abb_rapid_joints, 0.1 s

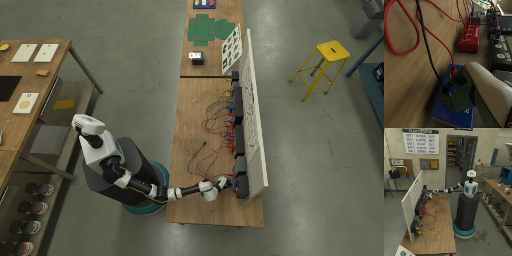R joints 35 35 64 60 -51 -99, 647 -496 56, 64 -39 -67, 52 85 0, 2, tips 14 35 124, 16 60 126, 6 45 62, -10 43 56, -22 42 51. Torso joints 324. Base. Camera 326 -704 1562, 17 44 -88, 89 -45 -5
MoveAbsJ [35.5,34.6,64.5,60.2,-50.6,-98.7], vmax, fine, tool0;
g_MoveTo 2.5;
Set_thumb [14.2,35.1,124.4];
Set_index [15.5,59.7,125.6];
Set_middle [6.4,45.4,62.2];
Set_ring [-10.4,43.2,55.7];
Set_little [-21.9,41.7,51.0];
Set_torso [324.5];
Set_base [0.0,0.0,0.0];

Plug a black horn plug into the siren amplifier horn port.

MoveAbsJ [37.6,34.3,61.3,60.7,-50.5,-101.0], vmax, fine, tool0;
g_MoveTo 0.0;
Set_thumb [18.8,71.0,106.5];
Set_index [23.5,23.1,104.8];
Set_ring [-10.1,42.6,55.8];
Set_little [-21.4,41.3,51.9];
Set_base [0.1,-0.3,0.0];
